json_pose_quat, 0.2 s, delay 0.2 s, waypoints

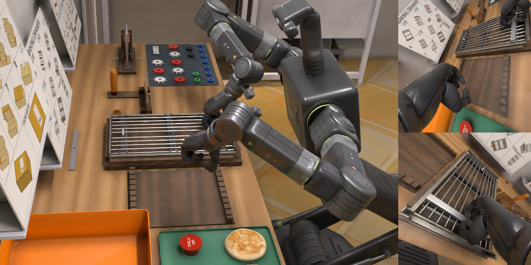R 370 1 866, -9 2 -100, 100 0 -9, 5, tips 18 33 107, 18 59 108, 6 45 63, -10 43 56, -22 42 50. L 467 340 972, 0 0 -100, -65 76 0, 5, tips 17 -32 106, 18 -61 108, 7 -43 74, -10 -40 66, -21 -40 59. Base. Camera 639 1454 1803, -12 -83 -54, -99 11 5
{"right": {"position": [0.370, 0.001, 0.866], "rotation": [0.039, -0.705, -0.708, 0.024], "gripper": 0.005, "thumb": [0.018, 0.033, 0.107], "index": [0.018, 0.059, 0.108], "middle": [0.006, 0.045, 0.063], "ring": [-0.010, 0.043, 0.056], "little": [-0.022, 0.042, 0.050]}, "left": {"position": [0.467, 0.340, 0.972], "rotation": [0.002, 0.345, -0.939, 0.001], "gripper": 0.005, "thumb": [0.017, -0.032, 0.106], "index": [0.018, -0.061, 0.108], "middle": [0.007, -0.043, 0.074], "ring": [-0.010, -0.040, 0.066], "little": [-0.021, -0.040, 0.059]}, "base": [0.000, 0.000, 0.000]}

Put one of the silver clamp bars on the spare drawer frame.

{"right": {"position": [0.370, 0.001, 0.876], "gripper": 0.000, "thumb": [0.018, 0.039, 0.103], "index": [0.020, 0.053, 0.105], "ring": [-0.010, 0.042, 0.056], "little": [-0.021, 0.040, 0.052]}, "left": {"position": [0.466, 0.340, 0.972], "thumb": [0.018, -0.032, 0.106], "little": [-0.022, -0.040, 0.059]}}
